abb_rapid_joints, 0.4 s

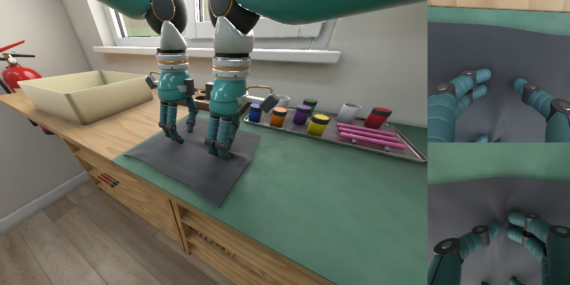R joints 91 9 -78 69 82 -83 -98, 431 121 18, 0 0 -100, -100 7 0, 9, tips 0 -7 142, 12 20 145, -12 18 145. L joints 92 67 -98 105 -88 64 52, 443 244 20, 0 0 -100, 100 -8 0, 32, tips 0 28 146, 12 -18 148, -12 -23 147. Torso joints 479. Base. Head 25 35. Camera 187 37 211, 74 35 -57, 42 -91 0
T_ROB_R: MoveAbsJ [91.1,9.0,-77.6,68.7,81.8,-82.8,-98.3], vmax, fine, tool0;
T_ROB_R: g_MoveTo 9.0;
T_ROB_R: Set_thumb [0.0,-6.7,141.8];
T_ROB_R: Set_index [11.5,20.3,144.8];
T_ROB_R: Set_middle [-11.5,18.4,144.8];
T_ROB_L: MoveAbsJ [91.8,66.5,-98.2,105.1,-88.2,64.0,51.9], vmax, fine, tool0;
T_ROB_L: g_MoveTo 31.6;
T_ROB_L: Set_thumb [0.0,27.9,145.7];
T_ROB_L: Set_index [11.5,-18.2,147.8];
T_ROB_L: Set_middle [-11.5,-23.3,147.1];
Set_torso [479.4];
Set_base [0.0,0.0,0.0];
Set_head [25.0,35.0];

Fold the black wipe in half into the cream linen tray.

T_ROB_R: MoveAbsJ [90.9,8.9,-77.8,68.5,81.4,-82.6,-98.3], vmax, fine, tool0;
T_ROB_R: g_MoveTo 0.0;
T_ROB_R: Set_thumb [0.0,16.2,127.8];
T_ROB_R: Set_index [11.5,-2.7,136.8];
T_ROB_R: Set_middle [-11.5,-3.6,136.8];
T_ROB_L: MoveAbsJ [91.5,66.4,-98.3,105.0,-88.7,63.5,52.0], vmax, fine, tool0;
T_ROB_L: g_MoveTo 0.0;
T_ROB_L: Set_thumb [0.0,-8.5,129.7];
T_ROB_L: Set_index [11.5,11.6,134.1];
T_ROB_L: Set_middle [-11.5,6.0,135.8];
Set_base [0.0,0.1,0.0];
Set_head [24.8,35.0];
